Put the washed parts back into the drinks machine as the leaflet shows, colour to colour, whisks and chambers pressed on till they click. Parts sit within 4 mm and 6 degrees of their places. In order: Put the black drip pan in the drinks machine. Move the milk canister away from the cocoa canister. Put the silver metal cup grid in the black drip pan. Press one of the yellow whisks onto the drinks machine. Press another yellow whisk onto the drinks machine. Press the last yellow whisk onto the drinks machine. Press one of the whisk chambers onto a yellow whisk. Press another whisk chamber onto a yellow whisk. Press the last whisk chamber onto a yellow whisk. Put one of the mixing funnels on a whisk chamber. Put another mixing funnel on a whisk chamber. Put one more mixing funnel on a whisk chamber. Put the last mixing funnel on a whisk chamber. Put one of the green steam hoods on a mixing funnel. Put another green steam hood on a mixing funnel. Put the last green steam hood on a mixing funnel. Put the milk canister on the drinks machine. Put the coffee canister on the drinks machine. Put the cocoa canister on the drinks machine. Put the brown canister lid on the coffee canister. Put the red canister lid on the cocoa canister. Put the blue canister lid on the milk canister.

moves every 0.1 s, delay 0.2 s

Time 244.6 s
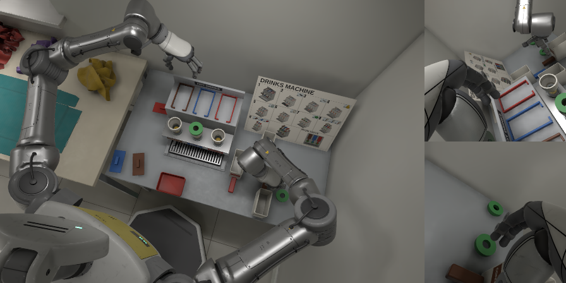C571 R565789302500600500590500457072t511506634i526595636m507594635r489543571e568683254 L475704384500600500403500523073t511494634i526404636m507404635r489456571e371679370

R533517478500506499500
R526515483500505499500
R517514488
R507514494501502500500
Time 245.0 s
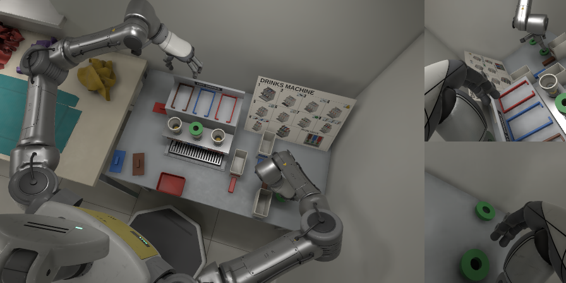C571 R578796294500600500586500449072t511506634i526595636m507594635r489543571e570686247 L475704384500600500403500523073t511494634i526404636m507404635r489456571e371679370

R501512498
hold
hold
L499499499
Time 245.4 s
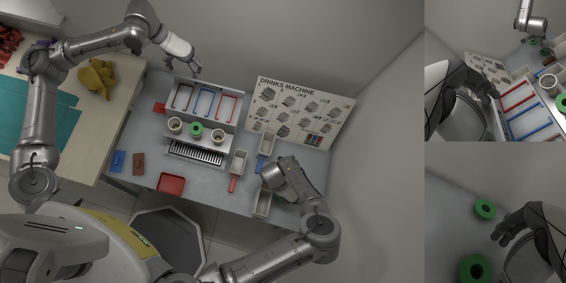C571 R581802292500600500584501446072t511506634i526595636m507594635r489543571e571690246 L475704384500600500403500523073t511494634i526404636m507404635r489456571e371679370

hold
hold
hold
R498499500
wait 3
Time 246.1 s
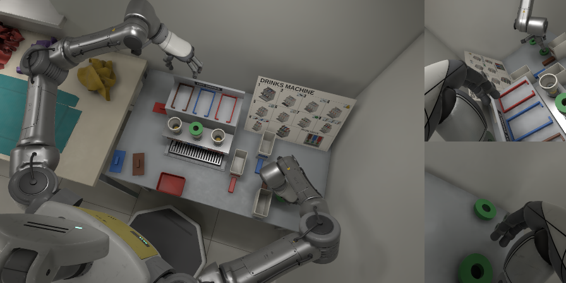C571 R581802292500600501584500446072t511506634i526595636m507594635r489543571e571690246 L475704384500600500403500523073t511494634i526404636m507404635r489456571e371679370

R500507499
R500514500499500500500
R499521499
R499522500
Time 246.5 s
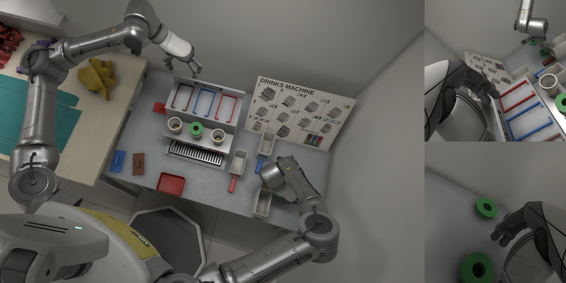C571 R581805292500600500584500446072t511506634i526595636m507594635r489543571e570692247 L475704384500600500403500523073t511494634i526404636m507404635r489456571e371679370

R500521499
R499515500
R499508499
hold
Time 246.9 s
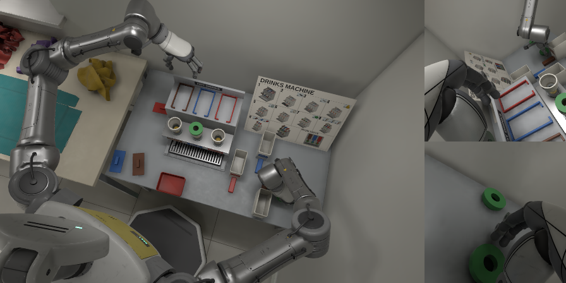C571 R581813292499600499584500446072t511506634i526595636m507594635r489543571e568699249 L475704384500600500403500523073t511494634i526404636m507404635r489456571e371679370

R500499499
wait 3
Rt500503500i500497500m500496500
Rt501504500i500496500m500495500
Rt501504500i500496500m500495500
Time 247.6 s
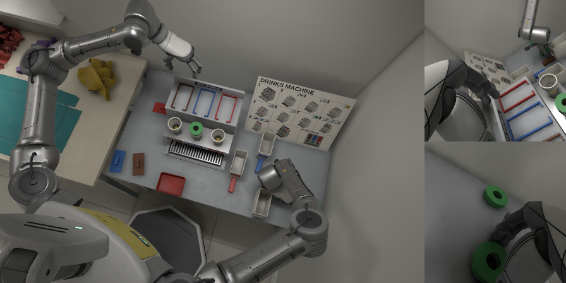C571 R581814292500600500584500446072t511506634i526595636m507594635r489543571e567699249 L475704384500600500403500523073t511494634i526404636m507404635r489456571e371679370

Rt501504500i500496500m500495500
Rt501504500i500495500m500495500
Rt501504500i500495500m500495500
Rt501504500i500495500m500495500
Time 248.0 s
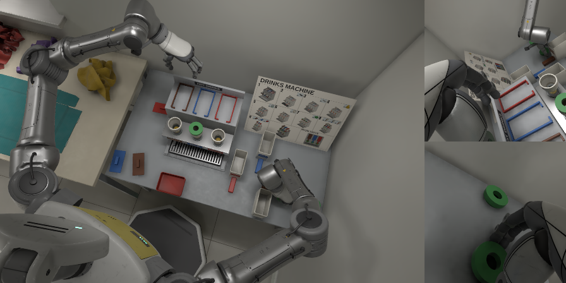C571 R581814292500600500584500446061t512511634i526590636m507588635r489543571e567699249 L475704384500600500403500523073t511494634i526404636m507404635r489456571e371679370

Rt501504500i500495500m500495500
Rt500499500i500495500m499500500
Ri500494500m500501500
Rt500505500i500499500m500498500
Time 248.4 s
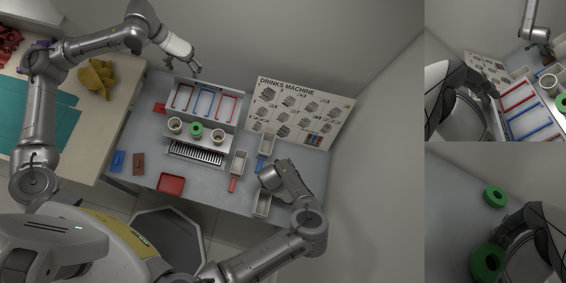C571 R581814292500600500584500446053t513514634i526584636m507583636r489543571e567699249 L475704384500600500403500523073t511494634i526404636m507404635r489456571e371679370

Rt501512499i499498499m500494499r500500498
Rt501518498i499495499m500492498r500500497
Rt501516498i499493499r500500497
R499494499t501516498i499491499m500491498r500500497
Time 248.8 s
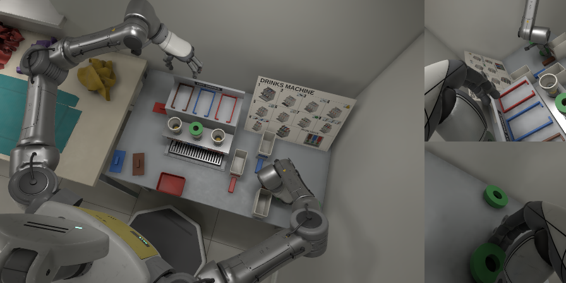C571 R581814292500600500584500446052t513514634i526583636m507583636r489543570e567699249 L475704384500600500403500523073t511494634i526404636m507404635r489456571e371679370

R499485499t501515498r500500497
R500473500500498499500t501515498r500500497
R500462499500495500500t501516498i499492499m500492498r500501497
R499452500500491500500t501516498r500501497
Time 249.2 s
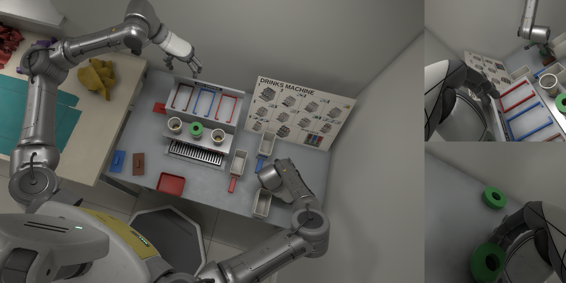C571 R581810292500600500585500447050t513515634i526582635m507582635r489543566e569695248 L475704384500600500403500523073t511494634i526404636m507404635r489456571e371679370

R499446499500489500500t501516498r500501497
R496444501500487500500t501516498
R492443503499486500500t501516498r500501498e504456489
R486445507499485500500t501516498
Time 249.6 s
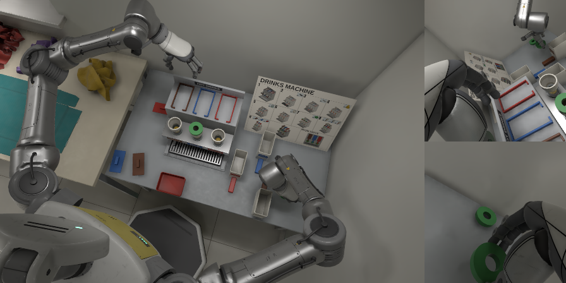C571 R581791292501600500591500458050t513515634i526582635m507582635r489545562e573678241 L475704384500600500403500523073t511494634i526404636m507404635r489456571e371679370

R480448511499484501500t501516498r500502499
R472454516500483501500t501516498
R465460519500483500500t501516498
R459467522500482500500t501516498
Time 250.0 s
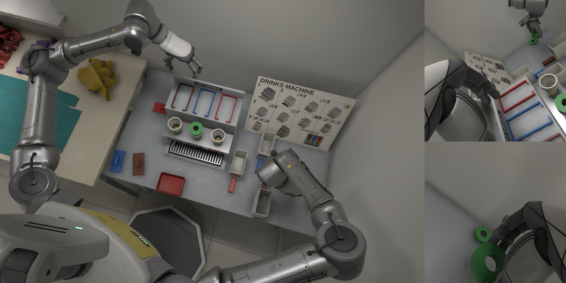C571 R575769296500600500598500480050t513515634i526582635m507582635r489546560e573663238 L475704384500600500403500523073t511494634i526404636m507404635r489456571e371679370

R456473524499482500500t501516498
R453479525499483501500t501516498
R452484526500483501500t501516498
R451487526500483501500t501516498e483494533
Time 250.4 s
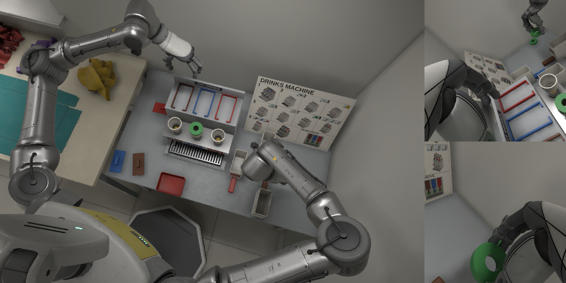C571 R558756305501600499600499505050t513515634i526582635m507582635r489547560e569656245 L475704384500600500403500523073t511494634i526404636m507404635r489456571e371679370

R451489526500484500500t501516498e481493535
R450491526500485500500t501516498
R450493527501486501500t500516498
R450494527501487501500t500516498
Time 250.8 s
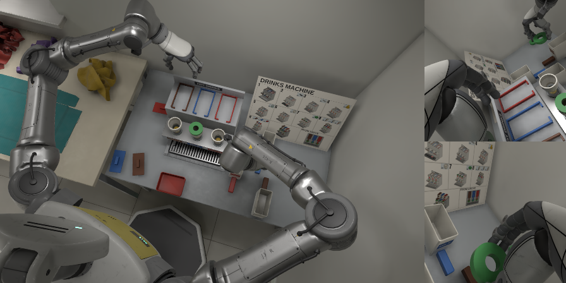C571 R538751316501600499596500528050t513515634i526582635m507582635r489547560e562653259 L475704384500600500403500523073t511494634i526404636m507404635r489456571e371679370

R450495526500488500500t500516498
R450495526500490500500t500516498
R450496527t500516498
R450497527501498501500t500516498
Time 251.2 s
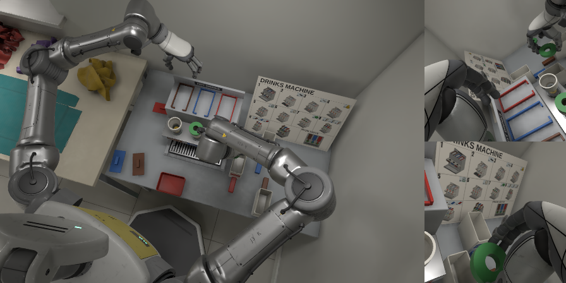C571 R517749328501600499589500545050t513515634i526582635m507582635r489547560e551654274 L475704384500600500403500523073t511494634i526404636m507404635r489456571e371679370

R451498526t500516498
R451498526t500516498
R450498526t500516498
R450498526t500516498
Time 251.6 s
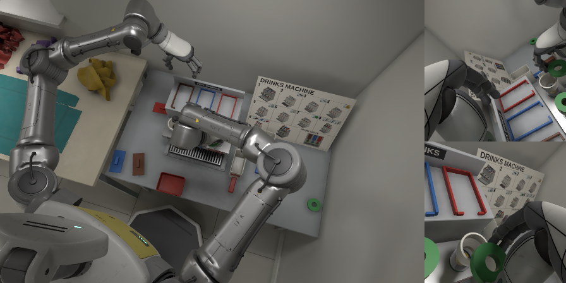C571 R497748340501600499588500548050t513515634i526582635m507582635r489547560e536657288 L475704385500600500403500523073t511494634i526404636m507404635r489456571e371679370

R451498526t500516498
R452498525t500516498
R454498524t500516498
R462501520t500516498
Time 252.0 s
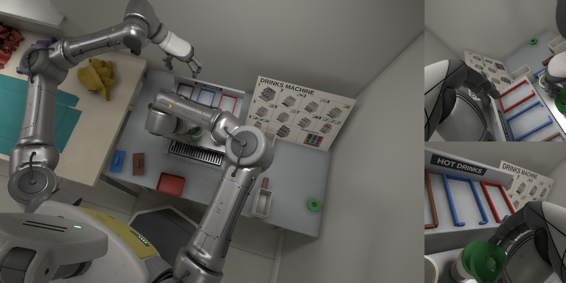C571 R476748351500600499588500548050t513515634i526582635m507582635r489547560e517660299 L475704384500600500403500523073t511494634i526404636m507404635r489456571e371679370

R474507513t500516498
R487512506t500516498
R497514502t500516498
R501511499t500516498
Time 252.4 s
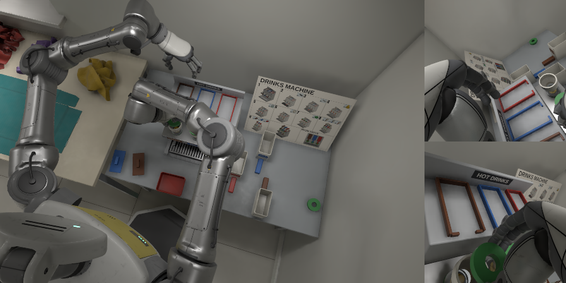C571 R462749359501600499588500548050t513515634i526582635m507582635r489547560e506663303 L475704385500600500403500523073t511494634i526404636m507404635r489456571e371679370

R501505498t500516498
R500501498t500516498
Rt500516498
Rt500516498
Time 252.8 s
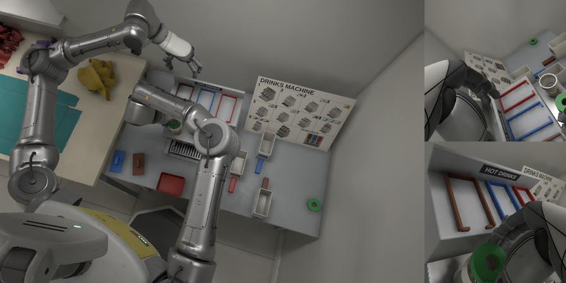C571 R461754359500600500588500548050t513515634i526582635m507582635r489547560e504667304 L475704384500600500403500523073t511494634i526404636m507404635r489456571e371679370

Rt500516498
Rt500516498
R502499498t500516498
Rt500516498
Rt500516498
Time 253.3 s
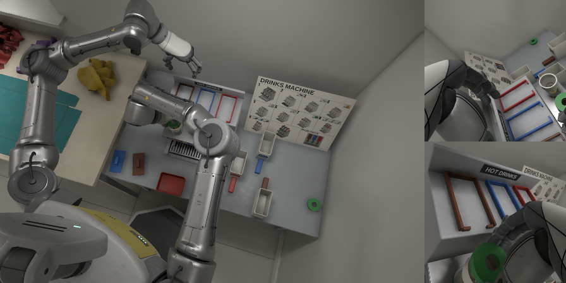C571 R461754359500600500588500548050t513515634i526582635m507582635r489547560e504667304 L475704384500600500403500523073t511494634i526404636m507404635r489456571e371679370

Rt500516498
Rt500516498
Rt500516498
R501501497t500516498
R502504497t500516498
R502506497499500501500t500516498
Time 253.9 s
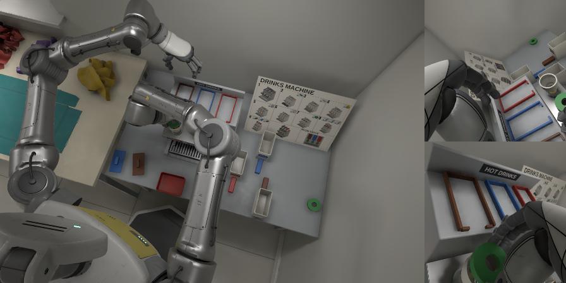C571 R462754359500600500588500548050t513515634i526582635m507582635r489547560e505667304 L475704384500600500403500523073t511494634i526404636m507404635r489456571e371679370

R501506498t500516498
R500506498500500500500t500516498
R500505498t500516498
R500503498t500516498
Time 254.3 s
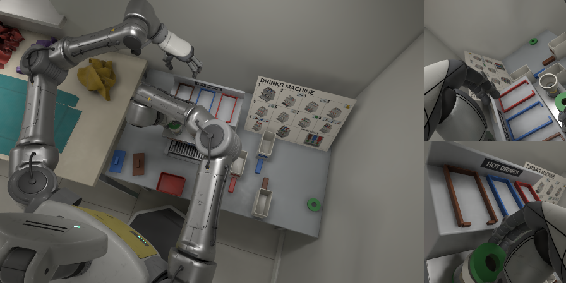C571 R462757359499600499588501548050t513515634i526582635m507582635r489547560e505668304 L475704384500600500403500523073t511494634i526404636m507404635r489456571e371679370

Rt500516498
Rt500516498
Rt500516498
Rt500512499i500494499m499495499
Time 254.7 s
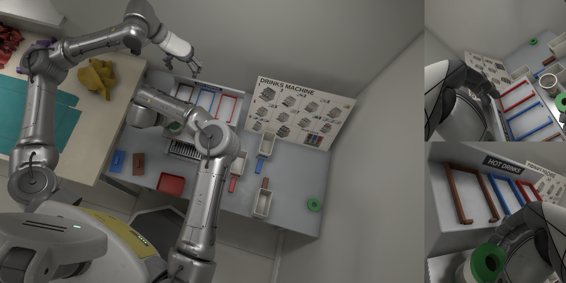C571 R462758359500600499588501548050t513515634i526582635m507582635r489547560e505669304 L475704384500600500403500523073t511494634i526404636m507404635r489456571e371679370

R500499499t500504500i500498500m500498500
Rt500499500i500501500m500501500
hold
Ri500501500m500501500
Rt500499500i500501500m500501500
Rt500497500i500503500m500503500
Rt499494500i500507500m500508500r500499503
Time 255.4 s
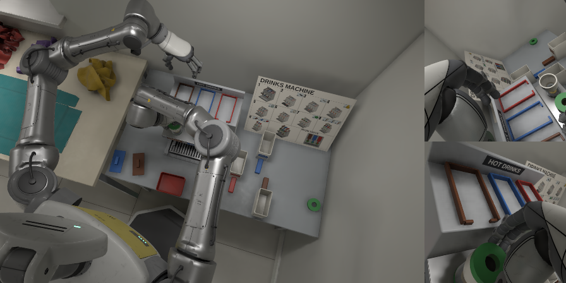C571 R462758359500600499588501548055t512513634i526584636m507584635r489547560e505669304 L475704384500600500403500523073t511494634i526404636m507404635r489456571e371679370

Rt499496500i500507500m500508500r500497506
Rt500499500r500497507
R501498498r500498507
R501491498
R500482498r500500503
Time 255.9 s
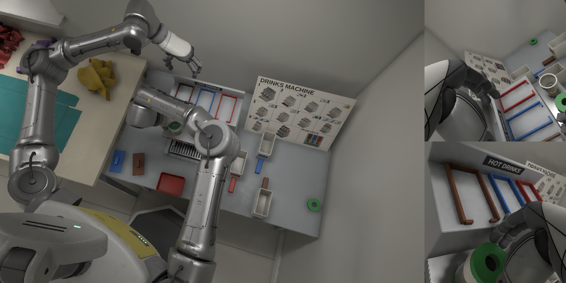C571 R462758359500600499588501548066t512509634i526591636m507592635r489544567e505669304 L475704384500600500403500523073t511494634i526404636m507404635r489456571e371679370

R500473497
R501468494500501500500r500500501
R504473485500502500500
R507483475500504500500
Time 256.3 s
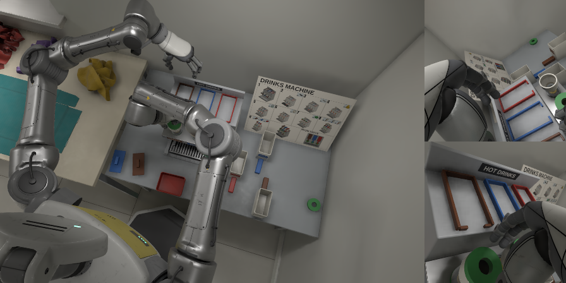C571 R462750358500600499588501548066t512509634i526592636m507592635r489543571e506663303 L475704384500600500403500523073t511494634i526404636m507404635r489456571e371679370

R510490464500505500500
R512492457500506500500
R511493458500506500500
R509493464499505499500
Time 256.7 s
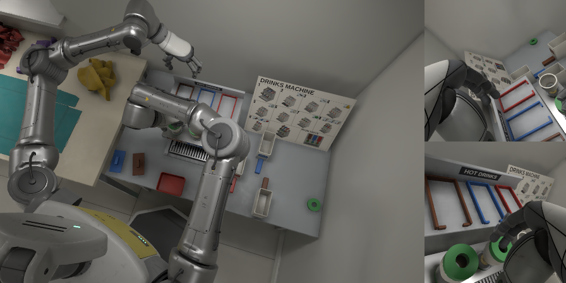C571 R465743347500600500590500543066t512509634i526592636m507592635r489543571e513657300 L475704384500600500403500523073t511494634i526404636m507404635r489456571e371679370

R507495473499504499500
R505496481
R503498489
R501499495
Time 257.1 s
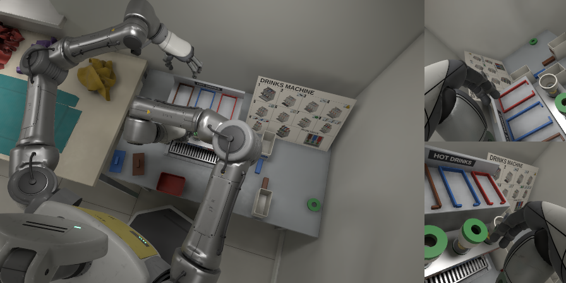C571 R469741334500600500593500537066t512509634i526592636m507592635r489543571e517655298 L475704384500600500403500523073t511494634i526404636m507404635r489456571e371679370

hold
hold
hold
hold
hold
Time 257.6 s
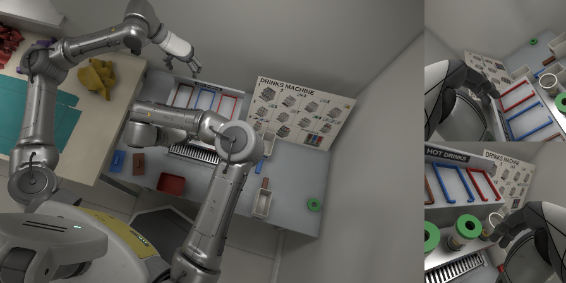C571 R469741333500600500593500537066t512509634i526592636m507592635r489543571e518655298 L475704384500600500403500523073t511494634i526404636m507404635r489456571e371679370

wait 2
B500499497
B502497488
R500499498 B504494475
B507491461
B508488449
B510486438
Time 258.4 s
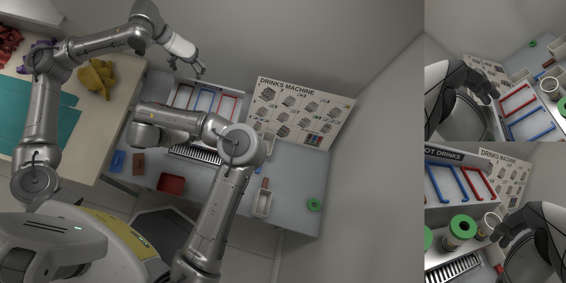C571 R473741331501600500594500533066t512509634i526592636m507592635r489543571e521655294 L481704383501600500404501526073t511494634i526404636m507404635r489456571e377679372

B511484430
R499499498 B511482424
B511481421
B512481420
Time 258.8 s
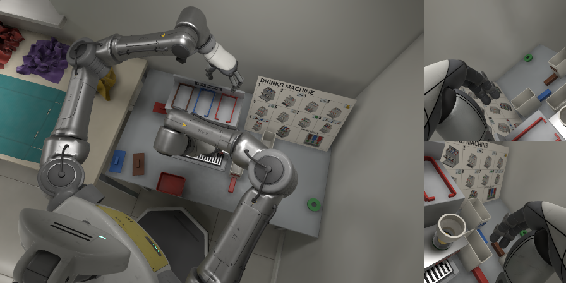C571 R502741319500600500599500514066t512509634i526592636m507592635r489543571e543655270 L520704368500600500411500545073t511494634i526404636m507404635r489456571e420679378

B512482423
B511483427
B510485434
B509487443
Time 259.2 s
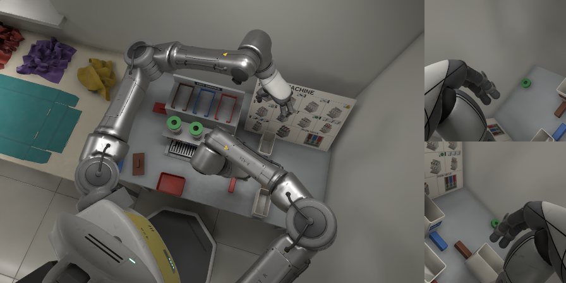C571 R530741298500600500600500492066t512509634i526592636m507592635r489543571e559655241 L558704341500600500423500564073t511494634i526404636m507404635r489456571e463679373

B507489455
B505492468
B503496481
hold
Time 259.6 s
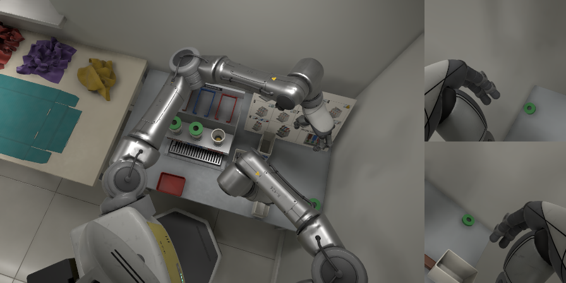C571 R546741280500600500597500477066t512509634i526592636m507592635r489543571e566655222 L580704319500600500433500575073t511494634i526404636m507404635r489456571e488679366

hold
hold
hold
hold
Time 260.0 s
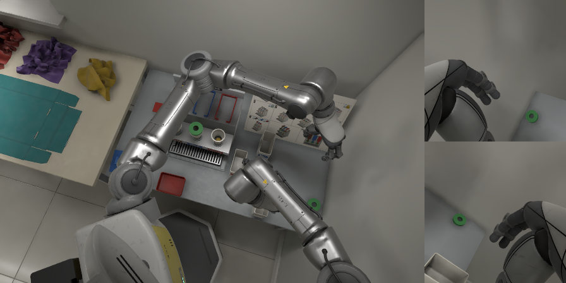C571 R547741278500600500597500475066t512509634i526592636m507592635r489543571e566655221 L583704316500600500435500576073t511494634i526404636m507404635r489456571e490679366

R498498491 L503507494500498500500t500499500m500501500
R494496484 L505516492500494500500t500497500m500502500
R490494476 L508527489500490500500t500492500i500503500m500504500r500500498
R488493470 L511534486500487500500t500499500i500499500m500501500r500500501
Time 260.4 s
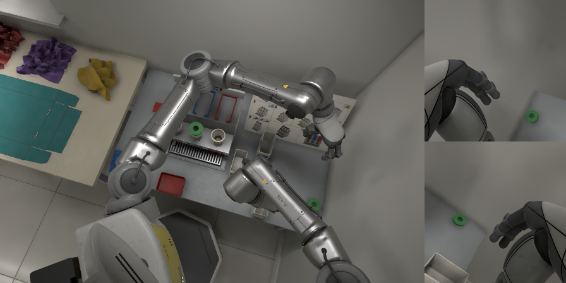C571 R547741276500600500597500475066t512509634i526592636m507592635r489543571e567654219 L584706315500600499433500575073t511494634i526404636m507405635r489456571e491681365

R486492465e505489486 L513539483501484500500t500502500i500500499m500499500
R487492464500500500500e500478488 L514541483501482499500i500499500
R488493468e498479491 L514540483500481499500
R489494473 L512538484500480499500t500501500
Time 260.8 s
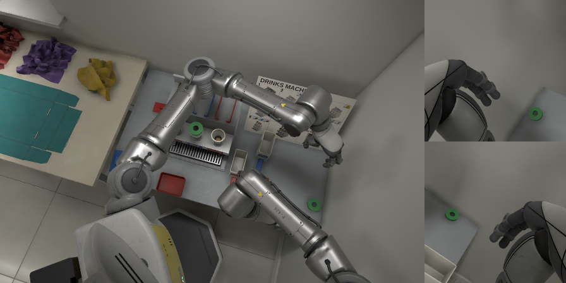C571 R542738264500600500597500475066t512509634i526592636m507592635r489543571e568649214 L589720310499600500420499560070t512492634i526405635m507406635r489456572e493689363

R491495479 L512536485500480499500
R495497485 L512536486501481499500
R497498492 L512535486501481499500
R498499496 L512533486500480499500
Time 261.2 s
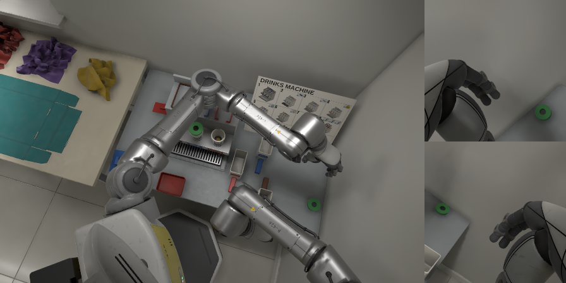C571 R538736254500600500597500475066t512509634i526592636m507592635r489543571e568645211 L594736304500600499407500536071t511493634i526405636m507405635r489456572e497700359

L511533486500480500500
L511533486501481500500
L511533486501481500500
L512533486501480499500
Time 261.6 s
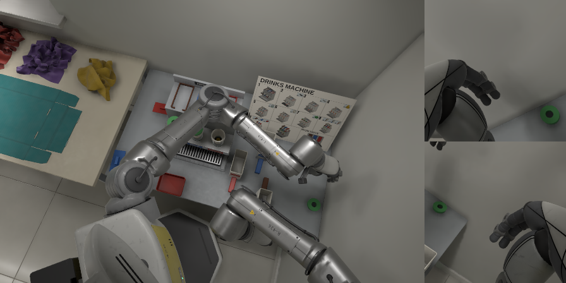C571 R538736253500600500597500475066t512509634i526592636m507592635r489543571e568645211 L599748299500600499401500512071t511493634i526405636m507405635r489456572e501709353

L511534486501480499500
L511534486501480500500
L512534486500481500500e515521467
L513536486501481499500e515520465
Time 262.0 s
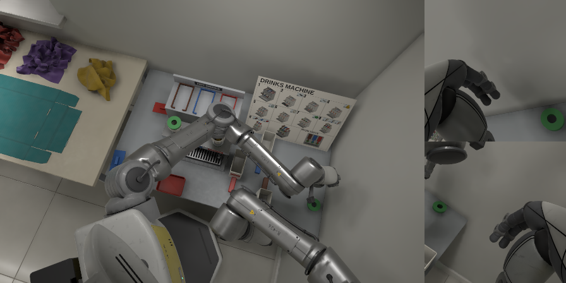C571 R538736253500600500597500475066t512509634i526592636m507592635r489543571e568645211 L604762294500600500401500485071t511493634i526405636m507405635r489456572e506721342

L513537485501480499500e515520461
L513539484501480500500e515519457
L514540484501481500500e515516454
L513540485501483499500
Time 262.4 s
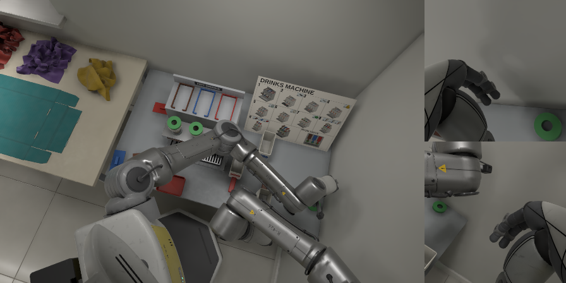C571 R538736253500600500597500475066t512509634i526592636m507592635r489543571e568645212 L609777289500600500409500459071t511493634i526405636m507405635r489456572e512729328

L511537487500485499500
L508531490500488499500
L504524494501493500500
L501517498501496500500
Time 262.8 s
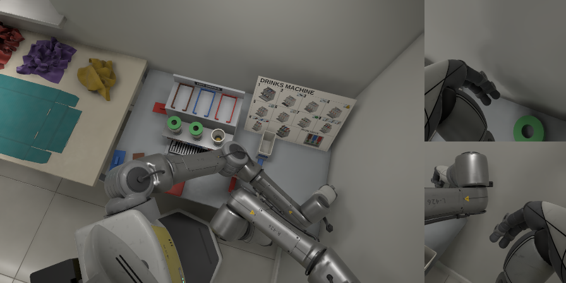C571 R538736253500600500597500475066t512509634i526592636m507592635r489543571e568645212 L615795282500600500423499436071t511493634i526405636m507405635r489456572e517736307

L500509500
hold
hold
hold
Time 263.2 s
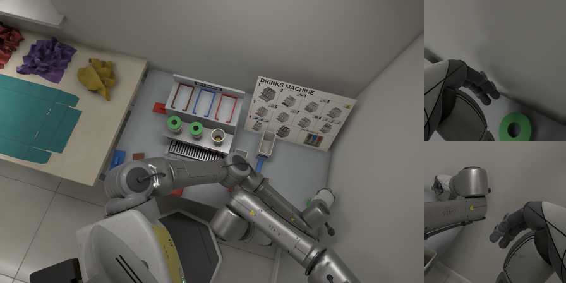C571 R538736253500600500597500475066t512509634i526592636m507592635r489543571e568645212 L616802281499600500427500432071t511493634i526405636m507405635r489456572e518737303

hold
hold
R499499500 L498499501
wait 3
L499506499
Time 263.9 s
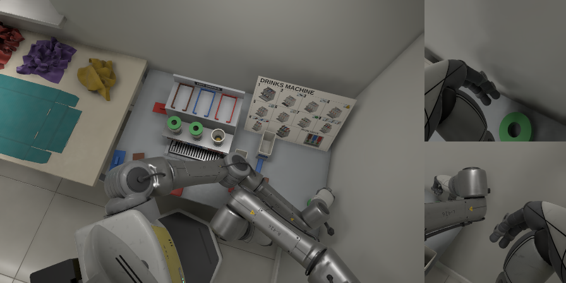C571 R538736253500600500597500475066t512509634i526592636m507592635r489543571e568645212 L616802282499600500427500432071t511493634i526405636m507405635r489456572e518737303

L499514499
L499521499
L499523499500500499500
L499520499
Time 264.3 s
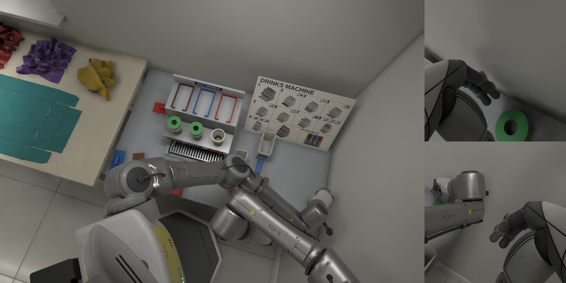C571 R538736253500600500597500475066t512509634i526592636m507592635r489543571e568645212 L616807282499600500427500432071t511493634i526405636m507405635r489456572e517739300

L499515500e502500492
L499507500e503498495
L499501500
hold
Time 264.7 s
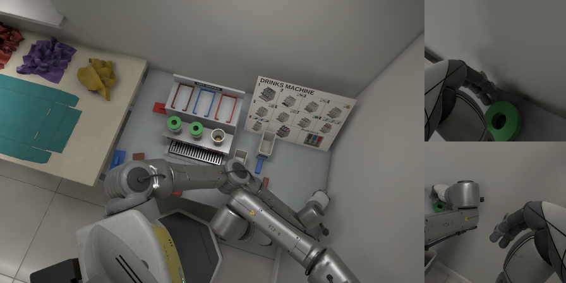C571 R538736253500600500597500475066t512509634i526592636m507592635r489543571e568645212 L616814282500600500427500432071t511493634i526405636m507405635r489456572e517740297

hold
Lt500499500i500501500m500502500
Lt501496500i500504500m500505500
hold
Lt501496500i500504500m500505500
Lt501496500i500504500m500505500
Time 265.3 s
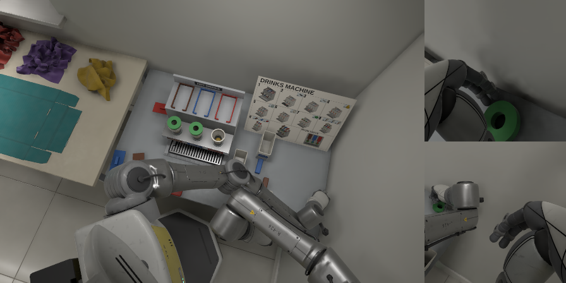C571 R538736253500600500597500475066t512509634i526592636m507592635r489543571e568645212 L616814281500600500427500432069t512492634i526406636m507407635r489456572e517740297

Lt501496500i500504500m500505500
Lt501496500i500505500m500505500
Lt501496500i500505500m500505500
Lt501496500i500505500m500505500
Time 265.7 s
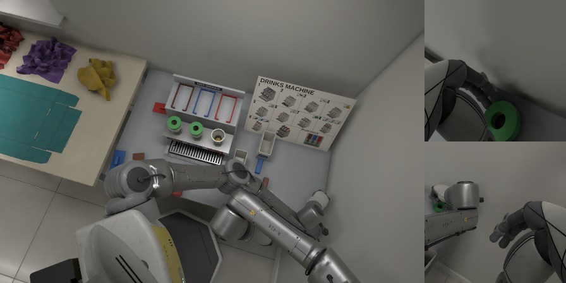C571 R538736253500600500597500475066t512509634i526592636m507592635r489543571e568645212 L616814281500600500427500432056t513486634i526412636m507415635r489456572e517740297

Lt500501500i500505500m500499500
Li500502500m500499500
Lt500494499i500502499m500503499r500500499
Lt501487499i499504499m500507499r500500497
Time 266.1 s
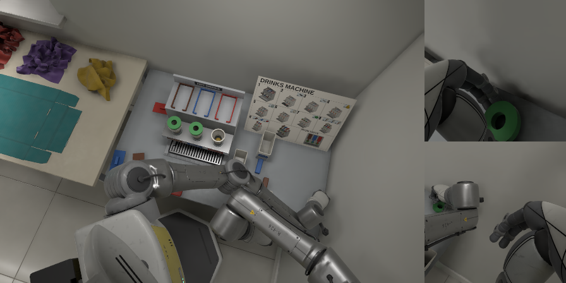C571 R538736253500600500597500475066t512509634i526592636m507592635r489543571e568645212 L616814281500600500427500432053t513486634i526417636m507416636r489456572e517740297

Lt501483498i499506499m500508498
L499498500t501485498i499507499r500500497
L499490500t501485498i499508499m500508498r500500497
L498482500500501500500t501485498r500500497
